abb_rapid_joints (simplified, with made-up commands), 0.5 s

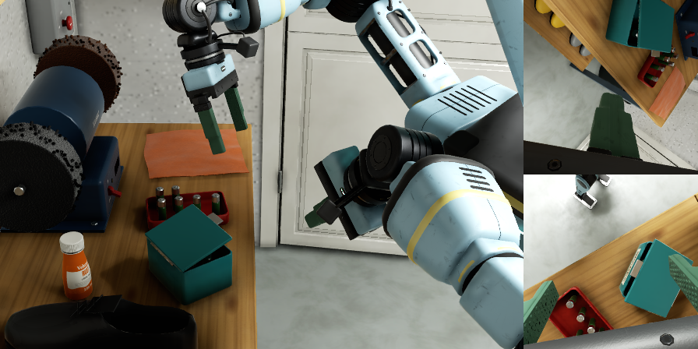R joints 12 133 9 87 -28 94 -134, 410 -427 237, -17 32 -93, 68 72 13, 110. L joints 129 3 -79 101 -92 61 -66, 382 -198 199, 16 -64 -75, 10 -75 66, 0. Torso joints 427. Camera 854 516 758, -41 -76 -50, -89 46 2
T_ROB_R: MoveAbsJ [11.8,133.1,8.5,87.1,-28.1,94.4,-134.1], v10, fine, tool0;
T_ROB_R: g_MoveTo 110.0;
T_ROB_L: MoveAbsJ [129.0,2.6,-79.2,101.4,-92.3,61.1,-65.9], v10, fine, tool0;
T_ROB_L: g_MoveTo 0.0;
Set_torso [427.5];

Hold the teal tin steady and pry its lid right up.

T_ROB_R: MoveAbsJ [-15.7,133.1,12.7,62.3,-16.6,94.1,-128.5], v300, fine, tool0;
T_ROB_L: MoveAbsJ [111.8,-2.8,-86.2,102.4,-135.1,43.6,-41.8], v300, fine, tool0;
T_ROB_L: g_MoveTo 0.4;
